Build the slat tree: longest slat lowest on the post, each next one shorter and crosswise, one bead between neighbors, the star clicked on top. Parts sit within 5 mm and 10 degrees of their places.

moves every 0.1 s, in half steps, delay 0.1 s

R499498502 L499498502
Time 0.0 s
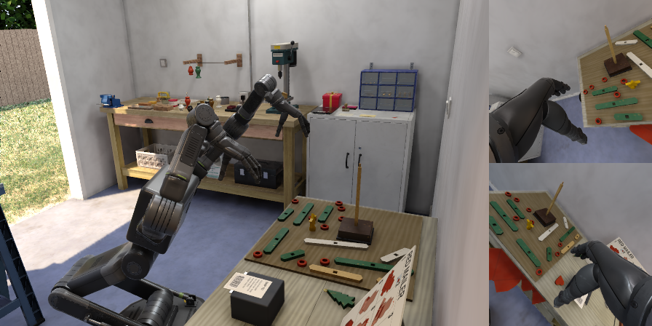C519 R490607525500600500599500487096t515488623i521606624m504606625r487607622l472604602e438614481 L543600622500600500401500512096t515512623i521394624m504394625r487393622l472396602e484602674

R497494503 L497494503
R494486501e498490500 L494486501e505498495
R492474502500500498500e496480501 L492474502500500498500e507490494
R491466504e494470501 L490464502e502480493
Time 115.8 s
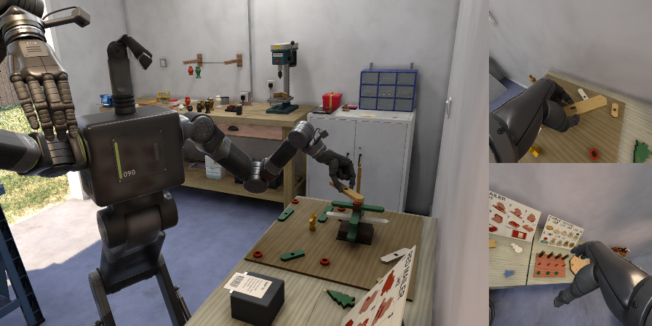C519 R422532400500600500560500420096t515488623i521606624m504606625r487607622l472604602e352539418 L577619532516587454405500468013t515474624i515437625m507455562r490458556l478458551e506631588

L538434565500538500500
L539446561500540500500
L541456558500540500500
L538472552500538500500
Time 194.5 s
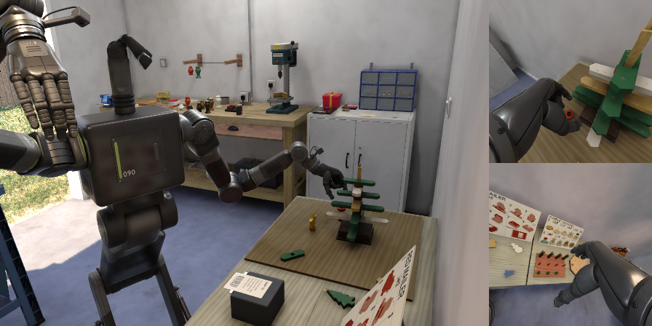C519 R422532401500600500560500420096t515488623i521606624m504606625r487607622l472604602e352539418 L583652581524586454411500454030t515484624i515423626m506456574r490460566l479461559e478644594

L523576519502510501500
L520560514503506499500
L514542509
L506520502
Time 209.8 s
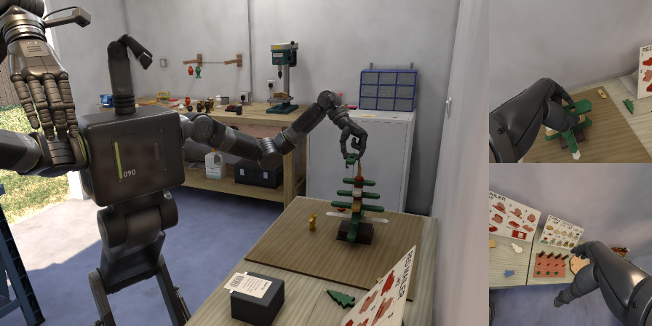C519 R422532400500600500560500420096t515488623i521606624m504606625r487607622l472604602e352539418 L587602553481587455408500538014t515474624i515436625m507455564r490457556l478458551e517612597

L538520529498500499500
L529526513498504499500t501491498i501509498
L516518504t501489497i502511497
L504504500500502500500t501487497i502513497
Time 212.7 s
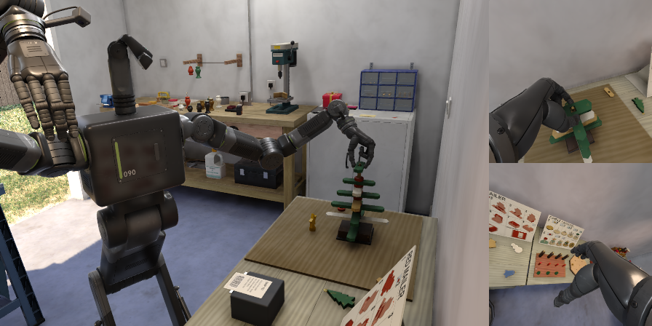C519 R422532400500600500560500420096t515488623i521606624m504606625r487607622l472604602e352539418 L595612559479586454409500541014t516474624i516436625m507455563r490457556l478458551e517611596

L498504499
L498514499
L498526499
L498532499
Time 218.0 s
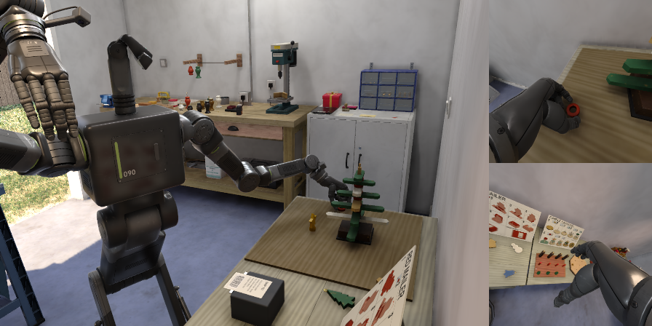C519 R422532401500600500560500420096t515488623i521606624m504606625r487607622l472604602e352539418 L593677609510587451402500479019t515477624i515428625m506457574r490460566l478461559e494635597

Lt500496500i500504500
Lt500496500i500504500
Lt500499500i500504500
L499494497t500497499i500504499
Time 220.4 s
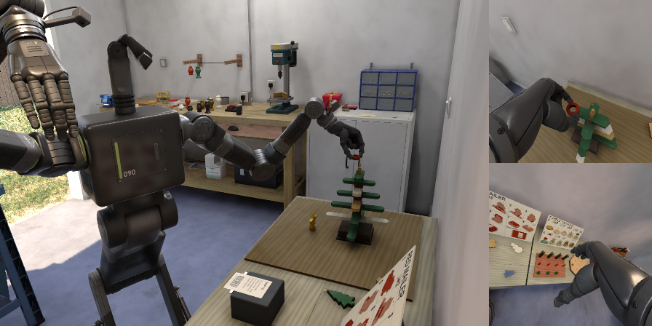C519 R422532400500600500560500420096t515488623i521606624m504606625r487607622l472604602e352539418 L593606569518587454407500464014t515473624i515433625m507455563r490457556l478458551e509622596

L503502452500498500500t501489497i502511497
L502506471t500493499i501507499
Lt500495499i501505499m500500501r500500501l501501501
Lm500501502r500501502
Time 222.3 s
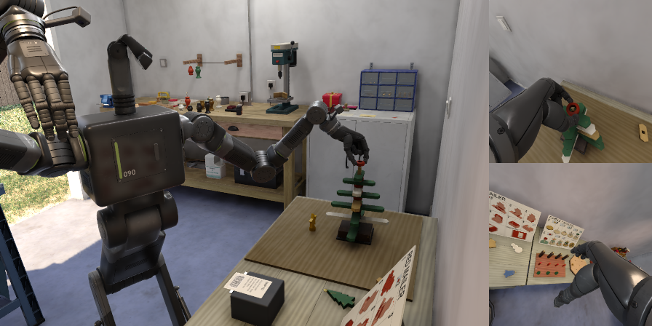C519 R422532400500600500560500420096t515488623i521606624m504606625r487607622l472604602e352539418 L594609559519587454407500463015t515473624i515432625m507455566r490458558l479459553e510623593

L498508499
L496508499
L496508499
L499508497
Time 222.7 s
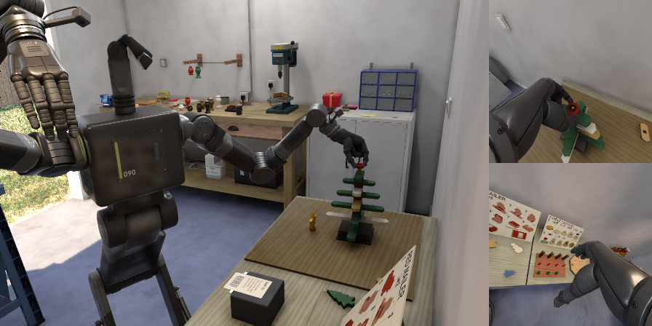C519 R422532400500600500560500420096t515488623i521606624m504606625r487607622l472604602e352539418 L594612559519587454407500463015t515473624i515432625m507455566r490458558l479459553e509625593

L499508497
L499510497
L498508499e495502507
L498508499
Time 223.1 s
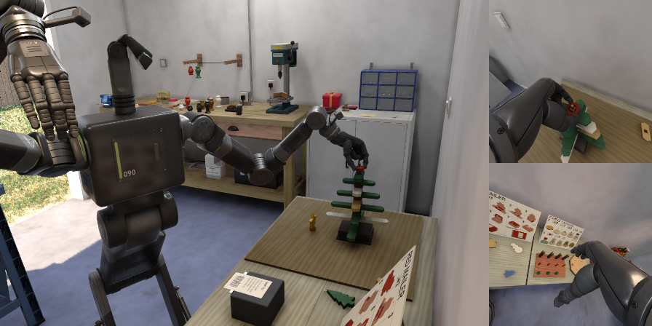C519 R422532400500600500560500420096t515488623i521606624m504606625r487607622l472604602e352539418 L594614559519586453407500463015t515473624i515432625m507455566r490458558l479459553e508626593

L498508499
L499510497
L499510497
L498510499
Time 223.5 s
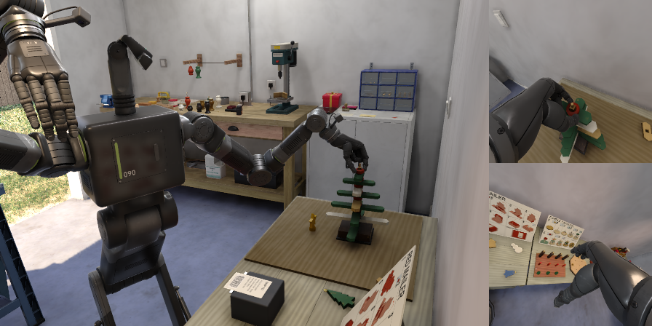C519 R422532400500600500560500420096t515488623i521606624m504606625r487607622l472604602e352539419 L594617559519586453407500463015t515473624i515432625m507455566r490458558l479459553e507627593

L498506499
hold
Lt501494499r500500501
Lt501493498i501508498r499500500
Lt501492498i501509498m500500499r500499499l500500499
Lt500496499i500504499r500500499
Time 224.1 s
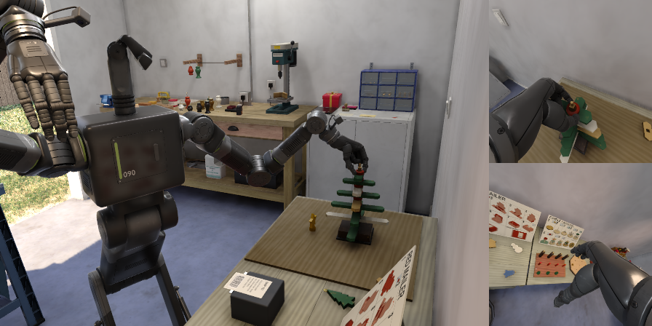C519 R422532400500600500560500420096t515488623i521606624m504606625r487607622l472604602e352539418 L594618559519586453407500463014t515473624i515432625m507455565r490458558l479459553e506628593

L498498499t499500500i500499500m500500501l501500500
Lt500501500m500500501r500500501l500500501
L499496497t500502500i500498500
L498496499t500503500i500498500
L497492501t500503500i500497500
L496486505t500506500i500495500m500501503r500501503l500500502
L494476511t500506500m500501505r500502503l500500503
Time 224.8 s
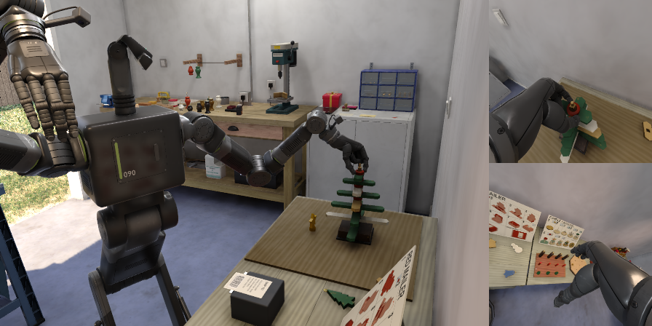C519 R422532400500600500560500420096t515488623i521606624m504606625r487607622l472604602e352539418 L594617559519587454407500463019t515476624i515429625m507455566r490458559l478459553e506628593

L491468518500498500500m500500506r500501503l501502505
L487460523502496501500m500500505r500500502l501502503
L487456519502492501500r500500502l501501503
L493454506500488500500r500500502
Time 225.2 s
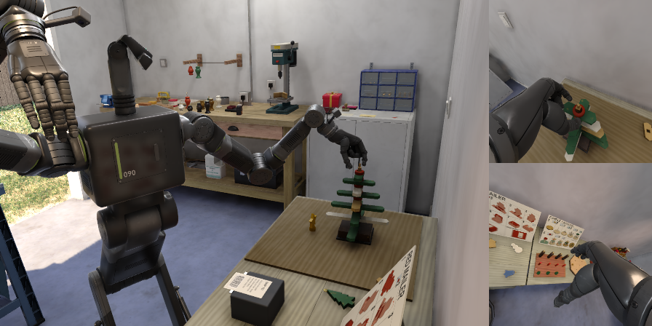C519 R422532400500600500560500420096t515488623i521606624m504606625r487607622l472604602e352539418 L592612563519587454408500461026t515482624i515425625m507456572r490459562l479461558e508625595

L503460486500484500500m500500501r500500502
L510470467500480500500r500500502l500500501
L513484452500478500500
L514500439500478500500
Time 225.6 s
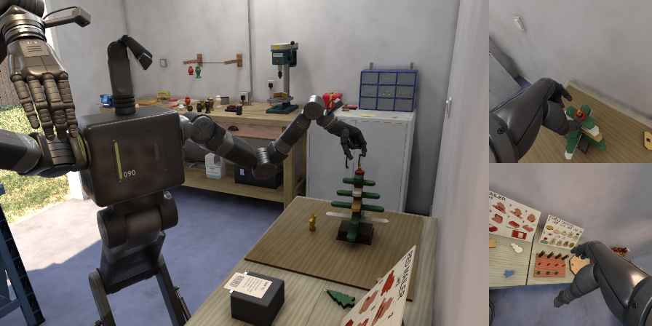C519 R422532401500600500560500420096t515488623i521606624m504606625r487607622l472604602e352539419 L593604561524587457413500451027t515482624i515425625m507456574r490459565l479461559e512620594

L511516429500476500500r500501501
L509532424498474499500e516494474
L504548420498474499500
L502558418499476497500
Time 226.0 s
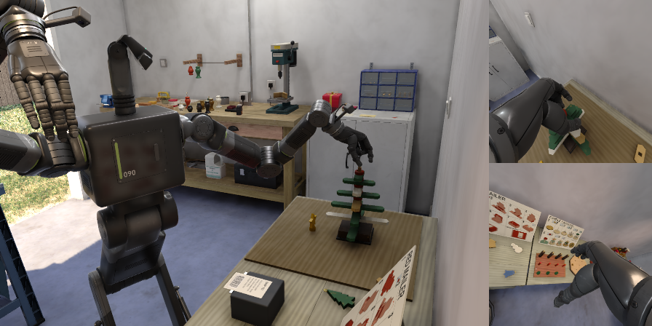C519 R422532400500600500560500420096t515488623i521606624m504606625r487607622l472604602e352539418 L596607548531587461422500437027t515482624i515425625m507456574r490460566l479461560e517618590

L499570415497476497500
L499574415497476497500
L498580414497478497500
L496580418498478495500
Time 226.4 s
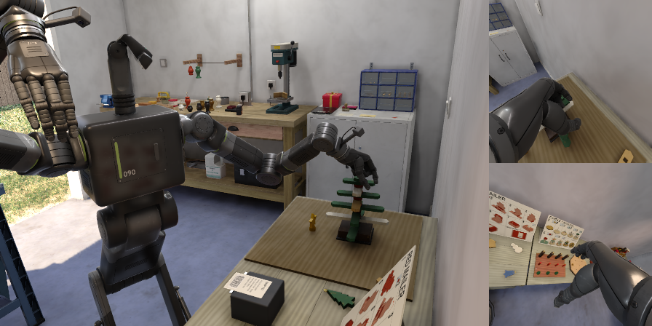C519 R422532400500600500560500420096t515488623i521606624m504606625r487607622l472604602e352539418 L597621531539586466435500424027t515482624i515425625m507456574r490460566l479461560e518622578

L497584420496478494500
L499582423496480494500e486528427
L499584423498482495500e486522427
L498582425498482495500e484516422
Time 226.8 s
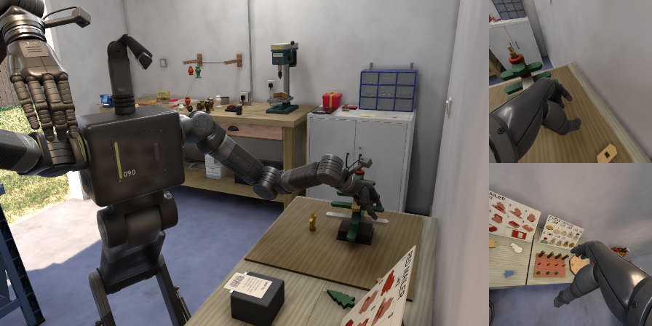C519 R422532400500600500560500420096t515488623i521606624m504606625r487607622l472604602e352539418 L597639514547583471447500415027t515482624i515425625m507456574r490460566l479461560e515629563

L499584423496482494500e482512417
L500580425496482494500
L498578429498484495500
L500568436498486495500
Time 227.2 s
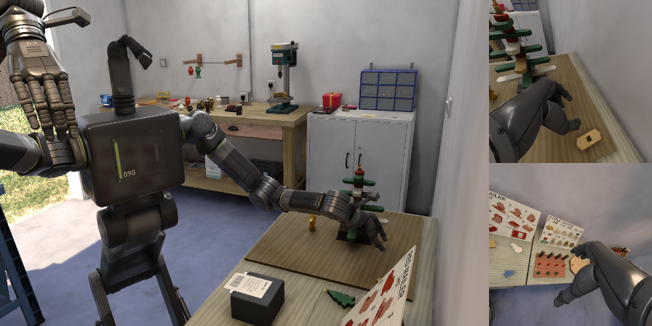C519 R422532400500600500560500420096t515488623i521606624m504606625r487607622l472604602e352539418 L598656498553581476459500409027t515482624i515425625m507456574r490460566l479461560e512632546

L499560444497490497500
L499548455499492497500
L500530472499494497500
L500512489
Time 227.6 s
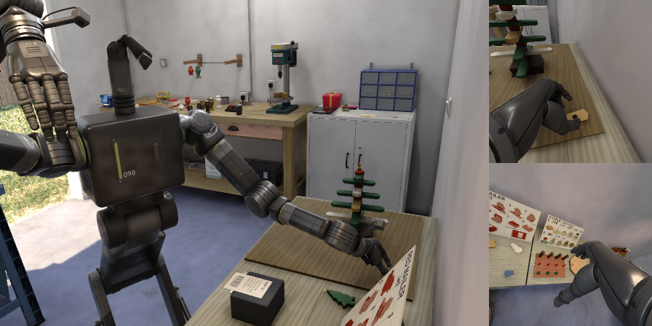C519 R422532400500600500560500420096t515488623i521606624m504606625r487607622l472604602e352539418 L598670486558579480467500406027t515482624i515425625m507456574r490460566l479461560e509628530

hold
hold
hold
hold
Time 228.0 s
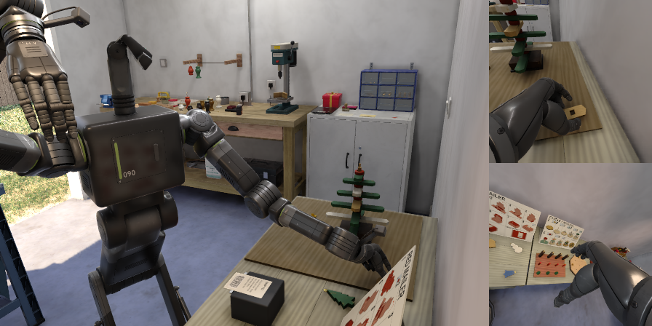C519 R422532400500600500560500420096t515488623i521606624m504606625r487607622l472604602e352539418 L598671484558579480468500405027t515482624i515425625m507456574r490460566l479461560e509627527

L499498504
hold
L499498504
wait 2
L499510502t500495500i500504500
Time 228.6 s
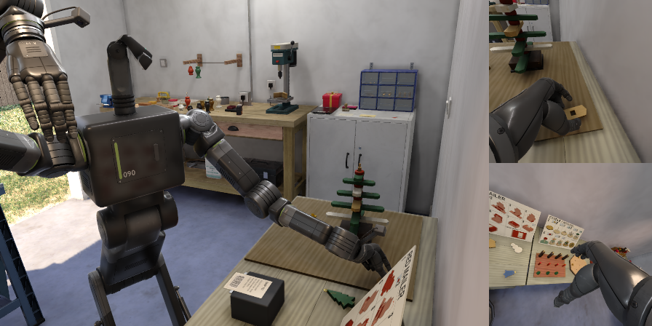C519 R422532400500600500560500420096t515488623i521606624m504606625r487607622l472604602e352539418 L598671485558579480468500405027t515482624i515425625m507456574r490460566l479461560e509628528

L499522502
L499526502i500504500
L499520502t500496500i500504500
L499512502i500504500
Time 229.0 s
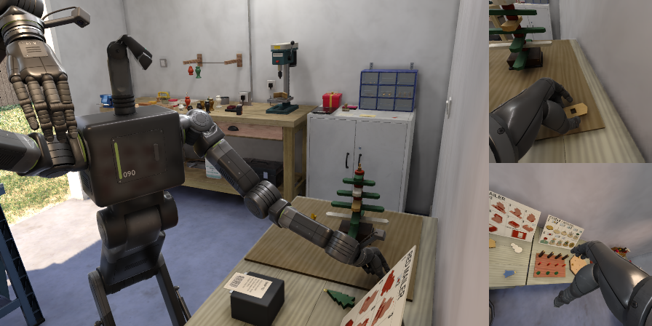C519 R422532400500600500560500420096t515488623i521606624m504606625r487607622l472604602e352539418 L598676485558579480468500405020t515478624i515429625m507456574r490460566l479461560e508627526

L500506500t500497500i500504500
Lt500497500i500504500
Lt500497500i500504500
Lt500496500i500505500
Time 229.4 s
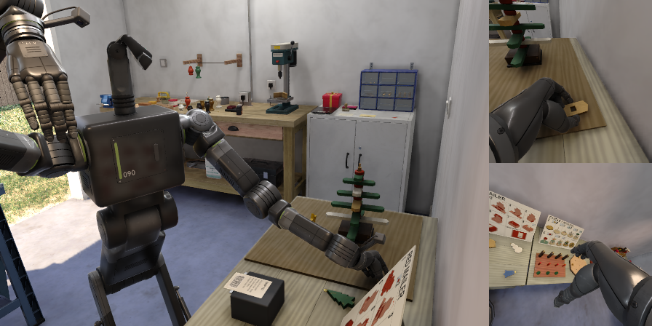C519 R422532400500600500560500420096t515488623i521606624m504606625r487607622l472604602e352539418 L598677484558579480468500405015t515475624i515433625m507456574r490460566l479461560e508627526

Lt500499500i500501500
L499494504t500493498i500507498m500500499r500500499l500500499
L499488504t501487497i502513496m500500497r500500497l501500497
L499478502t501488497i502511497
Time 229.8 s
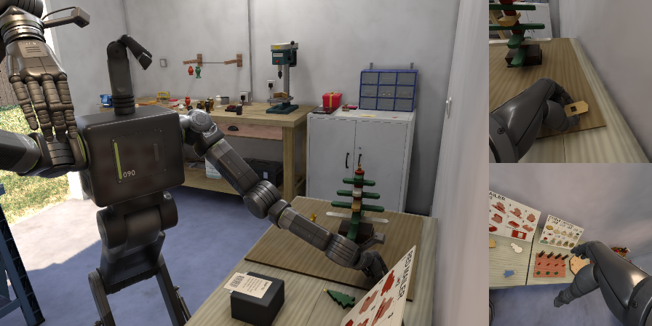C519 R422532400500600500560500420096t515488623i521606624m504606625r487607622l472604602e352539418 L598677485558579480468500405014t515474624i515434626m507456574r490460566l479461560e508627526

L499466502t500494498i501506498m500500497r500500497
L500448511502498501500m500500497r500500497l501500497
L501432520501498503500t500494499m500500497
L502418529501496503500m500500497r500500497
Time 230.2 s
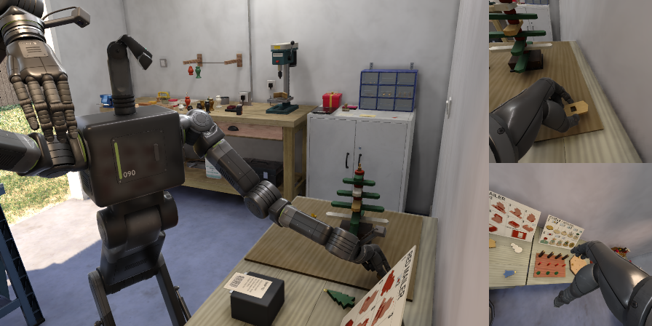C519 R422532400500600500560500420096t515488623i521606624m504606625r487607622l472604602e352539418 L598671485558579481468500405013t515474624i515435625m507456570r490460562l479461556e509628528

L503408539501496503500t501492499i501507499m500500497r500500497l500500498e523496536
L504402546t501490498i501508498m500500497l500500498
L506398553501498503500t501489497i501510497m500500497r500499498
L505398557500500504500t501488497i502513496m500500497l500499499
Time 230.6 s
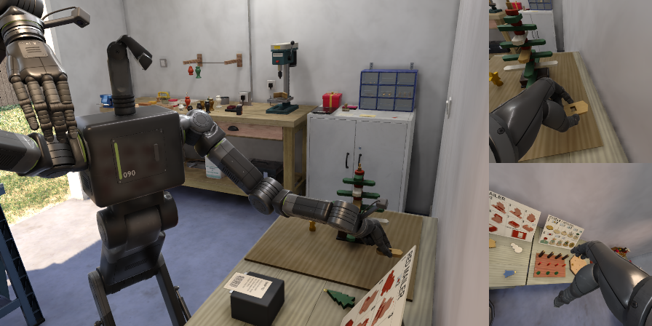C519 R422532400500600500560500420096t515488623i521606624m504606625r487607622l472604602e352539418 L599652493557580482470500405013t515473624i515435625m507456566r491460559l479461553e513627535

L505398562t501486496i502514496m500499498r499499499l500499499
L505404568500504500500t502484496i503515496m500499498r499499499
L505406572500508500500r499499499l500499499e527480559
L505410580500510500500t501490497i501510497r500499499
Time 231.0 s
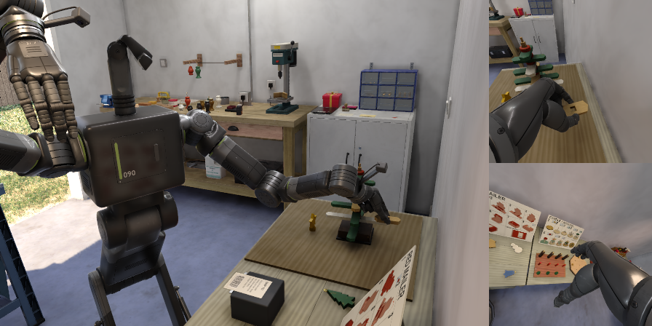C519 R422532400500600500560500420096t515488623i521606624m504606625r487607622l472604602e352539419 L600632505555581482469500405013t515473624i515435625m507455563r490459558l479460552e518625544

L503416584500512500500t500495499i500506498r500499499l500499499
L499424589501514498500r500498499
L497428595499516497500t501494499m500500501
L493438595499514497500
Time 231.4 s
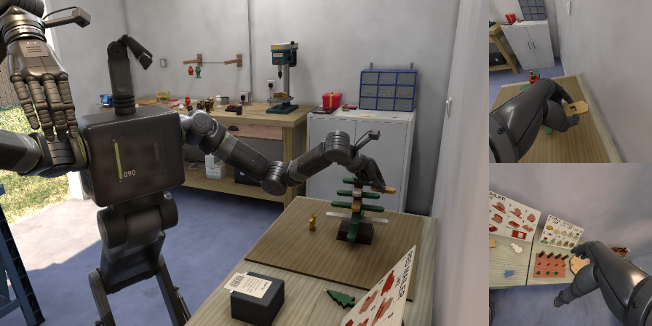C519 R422532400500600500560500420096t515488623i521606624m504606625r487607622l472604602e352539418 L601615522554581477461500408014t515473624i515435625m507455563r490458556l478459551e522621558

L488444598499512497500e495488583
L482456596499508497500e488494579
L477470592500504496500i501506499e482502568
L477490579499498497500t500492498e475516550
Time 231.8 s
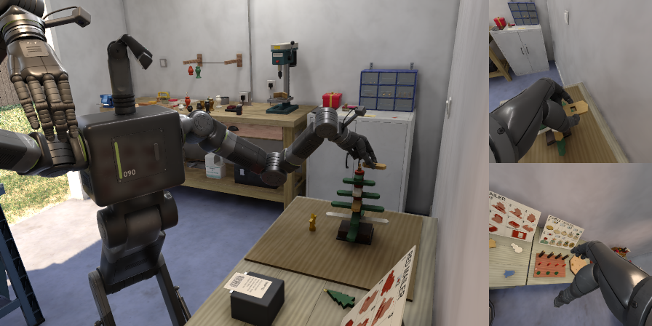C519 R422532400500600500560500420096t515488623i521606624m504606625r487607622l472604602e352539418 L599603542553580471453500412014t515474624i515435625m507455563r490457556l478459551e521619575

L477504568499492497500t500493499e474518537
L481518551500486500500t500492498i501508498
L485524535502484501500t501494498i501507498
L492516516
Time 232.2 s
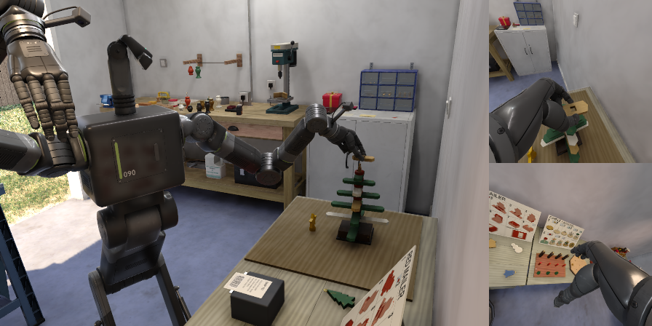C519 R422532400500600500560500420096t515488623i521606624m504606625r487607622l472604602e352539418 L595604557556578473457500410013t515473624i515434625m507455563r490457556l478459551e516623584

Lt501494499
L498498499500498500500
hold
hold
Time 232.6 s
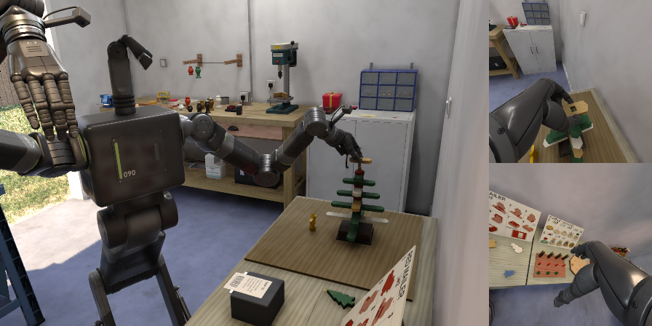C519 R422532400500600500560500420096t515488623i521606624m504606625r487607622l472604602e352539418 L594606559557579476461500408014t515474624i515435625m507455563r490457556l478459551e514624584

L496500499
L497504497
L497508497
L498508499
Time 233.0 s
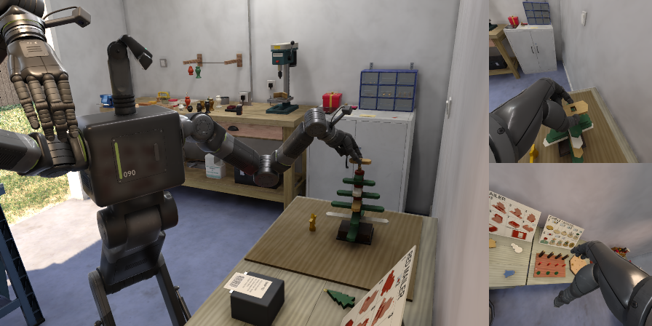C519 R422532400500600500560500420096t515488623i521606624m504606625r487607622l472604602e352539418 L594607559557579476461500408014t515474624i515435625m507455563r490457556l478459551e514625584

L498508499
L498510499
L498510499
L498510499
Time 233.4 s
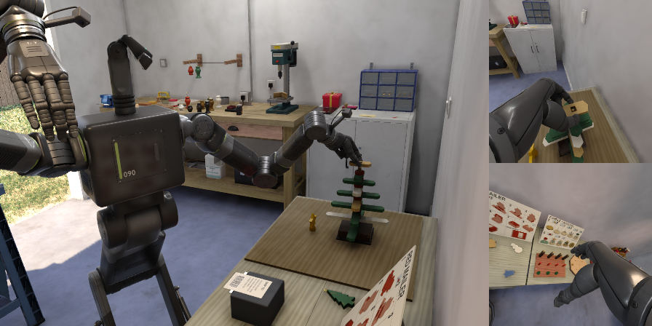C519 R422532400500600500560500420096t515488623i521606624m504606625r487607622l472604602e352539418 L594610559557579476461500408014t515474624i515435625m507455563r490457556l478459551e513626584

L498510499
L498510499
L498508499
L498508499
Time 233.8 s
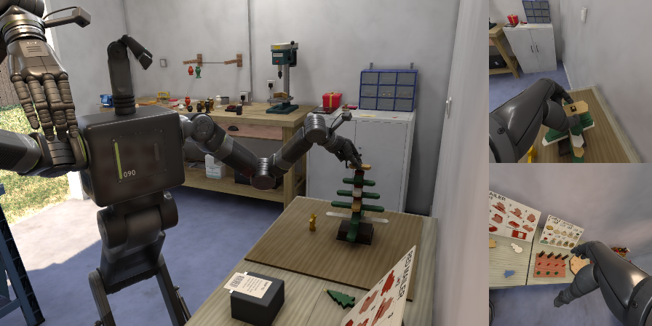C519 R422532400500600500560500420096t515488623i521606624m504606625r487607622l472604602e352539418 L594613559557579476461500408014t515474624i515435625m507455563r490457556l478459551e511628584

L498510499
L498510499
hold
hold
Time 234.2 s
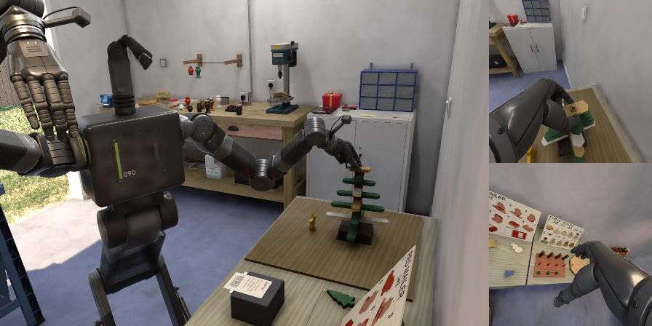C519 R422532400500600500560500420096t515488623i521606624m504606625r487607622l472604602e352539418 L594614559557579476461500408014t516474624i515435625m507455563r490457556l478459551e510629584

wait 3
L499500497
hold
hold
L499500497t500491498i501507499
Lt500490497i501509498
Lt500488497i502511497m500500499
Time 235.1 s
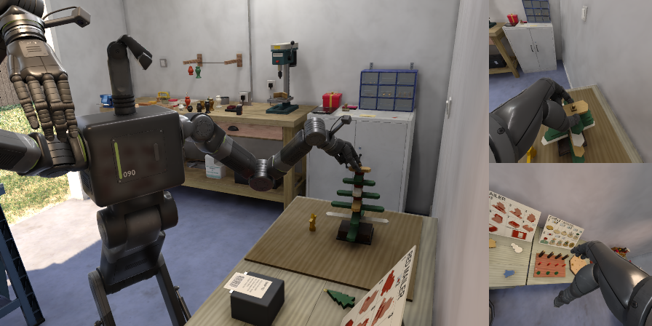C519 R422532400500600500560500420096t515488623i521606624m504606625r487607622l472604602e352539418 L593615559557579476461500408013t516473624i516434625m507455563r490457556l478459551e510629584

Li502513496
L500498500t500494499i501506499
Lt500501500i499500500m500500501
L501496498t500501500i499498500m500500501
Lt500502500i500498500
